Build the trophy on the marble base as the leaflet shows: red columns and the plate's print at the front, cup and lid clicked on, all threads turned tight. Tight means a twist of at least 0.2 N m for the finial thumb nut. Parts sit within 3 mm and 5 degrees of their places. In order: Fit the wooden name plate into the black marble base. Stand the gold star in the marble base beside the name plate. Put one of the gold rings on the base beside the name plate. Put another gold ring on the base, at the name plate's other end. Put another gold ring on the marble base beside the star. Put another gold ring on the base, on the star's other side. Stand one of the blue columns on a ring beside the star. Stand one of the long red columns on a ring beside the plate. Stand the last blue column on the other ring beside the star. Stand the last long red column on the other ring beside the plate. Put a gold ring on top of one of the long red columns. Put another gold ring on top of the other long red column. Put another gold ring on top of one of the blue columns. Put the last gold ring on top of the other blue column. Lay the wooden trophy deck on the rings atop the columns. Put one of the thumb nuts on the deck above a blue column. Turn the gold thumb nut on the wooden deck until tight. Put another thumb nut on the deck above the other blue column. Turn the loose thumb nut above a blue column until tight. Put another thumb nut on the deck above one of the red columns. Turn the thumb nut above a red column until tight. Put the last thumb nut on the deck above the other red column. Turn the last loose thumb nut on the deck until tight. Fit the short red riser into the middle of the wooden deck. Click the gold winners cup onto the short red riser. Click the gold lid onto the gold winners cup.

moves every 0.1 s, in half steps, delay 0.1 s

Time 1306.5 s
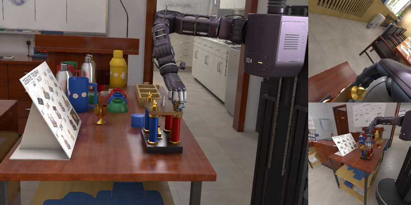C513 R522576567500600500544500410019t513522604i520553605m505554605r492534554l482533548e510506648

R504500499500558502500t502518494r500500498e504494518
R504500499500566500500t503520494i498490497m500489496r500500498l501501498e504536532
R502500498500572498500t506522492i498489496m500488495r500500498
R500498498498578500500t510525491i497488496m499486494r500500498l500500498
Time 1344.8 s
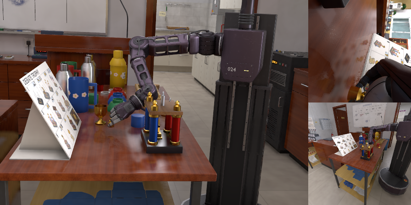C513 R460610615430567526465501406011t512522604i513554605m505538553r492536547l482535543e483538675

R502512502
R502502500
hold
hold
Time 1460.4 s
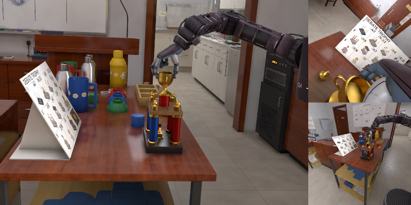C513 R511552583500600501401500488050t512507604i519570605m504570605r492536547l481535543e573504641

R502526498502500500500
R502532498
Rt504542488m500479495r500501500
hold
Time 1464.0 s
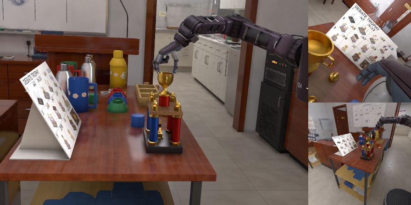C513 R512553613500600501401500487051t513509605i520572605m505572605r492534555l482533550e586509661

R509554588500498500500t500502500i500497500e541536543
R507554588t500512499i500493500m500494499r500500499l500500499e540532537
R507554588t500500499i500497500m500497500r500500501l501500500
R507556588t500508499i500496500m500495500r500500499
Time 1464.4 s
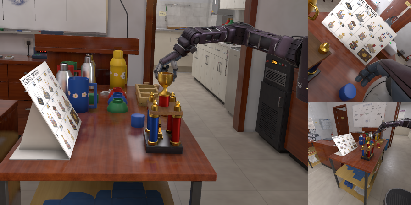C513 R514565633500600500401500486042t513513605i520568605m505568605r492534555l482533550e594516670

R510556590t500498500i500499500m500501500r500500501l500500501
R507554588t500498500m501500500
R507554588t500499500m501500500
R507554588t500499500i500499500m500498500
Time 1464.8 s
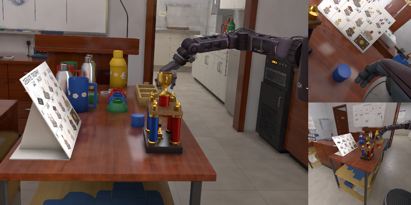C513 R515577652500600500401500486037t513516604i520565605m505566605r492534556l482533550e601523675

R508554590500500500500t500501500i500497500m500497500
R507554586t500509499i500495499m499496499r500500499l500500499
R507554588500498502500t500503500i500497500m500497500r500499500l501500500
R507554588t501509498i500495499m500495499r500500499l500500499
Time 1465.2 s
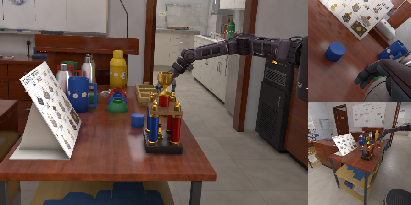C513 R516589671501600500401501486032t513517604i520562605m505563605r492534556l482533550e603528677

R508550582t500498501i500500501m500499501r500500501l500499500
R506532550t501509498i500496499m500496499r500500499l500500499
R504510518t499496502i500501501m500501501r500500501l500500501
Rt499496501
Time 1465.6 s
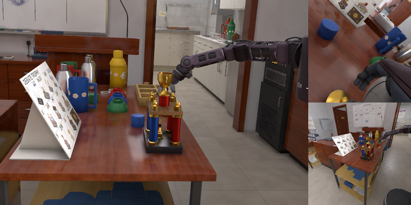C513 R517598687500600500401500485026t513521604i520560605m505560605r492534555l482533550e600535675

hold
Rt500497500i500501500
R502512498r500500499
R502536498
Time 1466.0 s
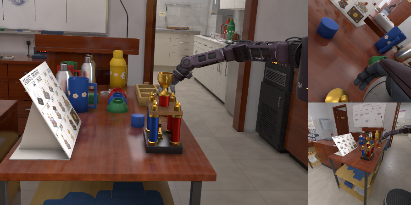C513 R517599688500600500401500485029t512519605i520560606m505560605r492534556l482533550e600535675

R501550496e481520487
R502546498
R500528498
R502512498
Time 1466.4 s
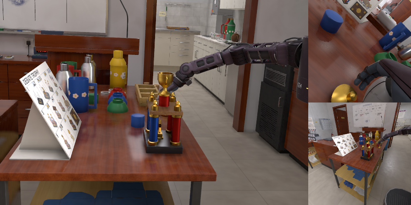C513 R517608687500600500401500485030t512518604i520561606m505560605r492534555l482533550e598538673

hold
hold
Rt500505500i500494500m500495500
hold
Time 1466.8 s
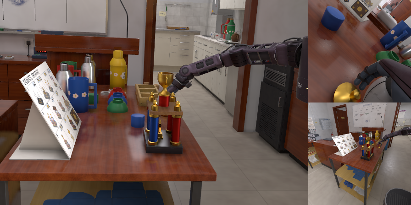C513 R517609687500600500401500485030t512518604i520560606m505560605r492534555l482533550e597539672

Rt500505500i500494500m500495500
Rt500504500i500494500m500495500
Rt500504500i500494500m500495500
Rt500504500i500493500m500494500
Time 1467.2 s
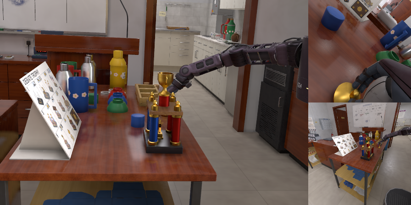C513 R517609687500600500401500485017t513524604i520553606m505554605r492534555l482533550e597539672

Rt500504500i500493500m500494500
Rt500500499i500498499m500494500
Rt500504499i499497499m500498499
Rt501510497i499496498m500498498r500500498l501500498
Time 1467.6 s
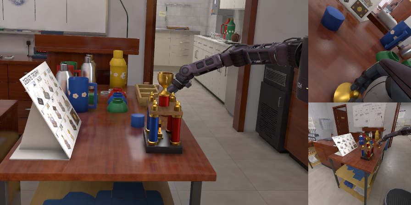C513 R517609687500600500401500485011t513524605i520547606m505548606r492534555l482533550e597539672

Rt501510498m500499498
Rt501508498r500500497l501500498
Rl500500498
Rr500500498l500500498
hold
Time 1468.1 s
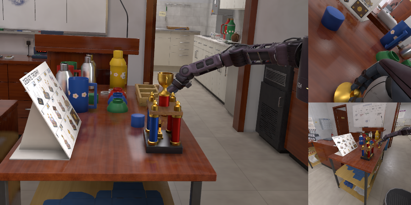C513 R517609687500600500401500485009t513526604i520548606m506549605r492534552l482533547e597539672

Rm499497499r500501498l500500498
hold
hold
Rr500501499l500501499
hold
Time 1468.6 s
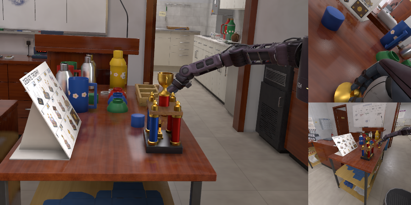C513 R517609687500600500401500485009t513527604i520548606m505549605r492534550l482533545e597539672

Rt500507498r499501499
Rl500501499
hold
hold
R502486498
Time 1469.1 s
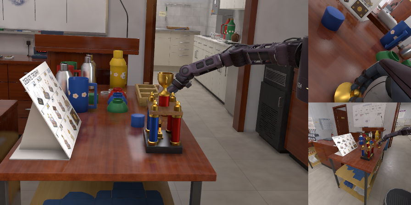C513 R517609687500600500401500485009t513527604i520548606m505549605r491536549l482535544e597539672

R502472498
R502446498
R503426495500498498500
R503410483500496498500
